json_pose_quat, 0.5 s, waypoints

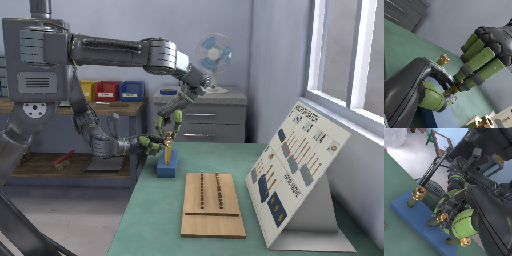R 420 -56 115, -2 -1 -100, -100 1 2, 10, tips 15 33 124, 23 61 126, 5 57 125, -10 43 56, -22 42 51. L 413 -53 79, 89 -44 -14, -44 -90 0, 11, tips 14 -33 124, 23 -59 125, 6 -59 125, -10 -43 56, -22 -42 51. Base. Camera 186 -1312 441, 24 94 -23, 97 -24 2
{"right": {"position": [0.420, -0.056, 0.115], "rotation": [0.011, 0.705, -0.709, -0.006], "gripper": 0.010, "thumb": [0.015, 0.033, 0.124], "index": [0.023, 0.061, 0.126], "middle": [0.005, 0.057, 0.125], "ring": [-0.010, 0.043, 0.056], "little": [-0.022, 0.042, 0.051]}, "left": {"position": [0.413, -0.053, 0.079], "rotation": [0.147, 0.735, -0.171, 0.639], "gripper": 0.011, "thumb": [0.014, -0.033, 0.124], "index": [0.023, -0.059, 0.125], "middle": [0.006, -0.059, 0.125], "ring": [-0.010, -0.043, 0.056], "little": [-0.022, -0.042, 0.051]}, "base": [0.000, 0.000, 0.000]}

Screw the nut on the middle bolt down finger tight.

{"right": {"position": [0.419, -0.060, 0.114], "rotation": [0.013, 0.278, -0.960, 0.000], "gripper": 0.001, "thumb": [0.018, 0.055, 0.117], "index": [0.021, 0.046, 0.120], "middle": [0.005, 0.050, 0.121], "little": [-0.021, 0.041, 0.052]}, "left": {"position": [0.412, -0.054, 0.077], "rotation": [0.146, 0.736, -0.172, 0.638], "gripper": 0.000, "thumb": [0.013, -0.050, 0.118], "index": [0.021, -0.051, 0.123], "middle": [0.005, -0.048, 0.120], "little": [-0.021, -0.041, 0.052]}}
